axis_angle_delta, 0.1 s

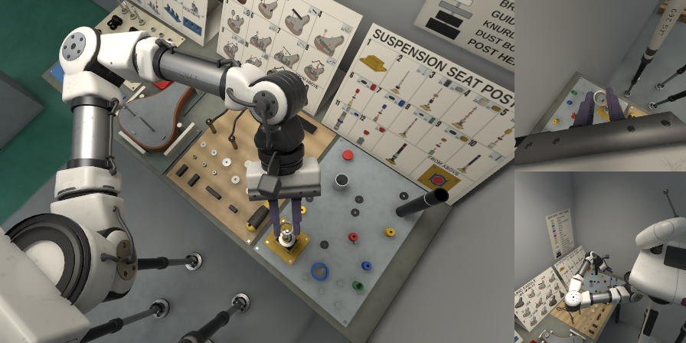R 472 -202 295, -54 -45 -71, -64 77 0, 22. Base. Camera 423 -232 790, 19 26 -95, 60 -80 -9

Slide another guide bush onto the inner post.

position: 0.0 -0.1 -0.3; gripper: 0.0
